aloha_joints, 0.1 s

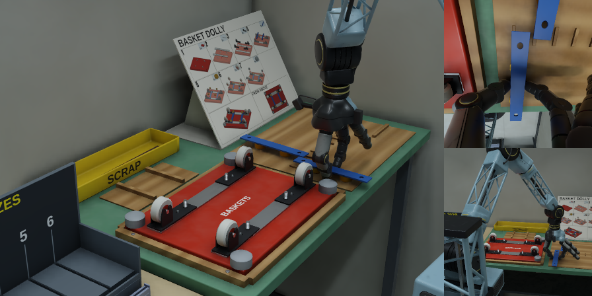R joints 9 37 -21 112 17 33 45, 608 -273 32, 0 -5 -100, 9 -99 5, 25, tips 0 -26 176, 30 124 157, 0 22 178, -30 124 157. Torso joints 468. Base. Camera -117 961 695, 60 -69 -40, -76 -66 1
[0.152, 0.640, -0.361, 1.961, 0.303, 0.573, 0.781, 0.16, 0.000, -0.026, 0.176, 0.030, 0.124, 0.157, 0.000, 0.022, 0.178, -0.030, 0.124, 0.157, 0.468, 0.000, 0.000, 0.000]

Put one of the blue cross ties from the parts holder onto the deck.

[0.152, 0.640, -0.361, 1.961, 0.303, 0.573, 0.781, 0.05, 0.000, -0.011, 0.171, 0.030, 0.117, 0.163, 0.000, 0.000, 0.169, -0.030, 0.117, 0.163, 0.468, 0.000, 0.000, 0.000]
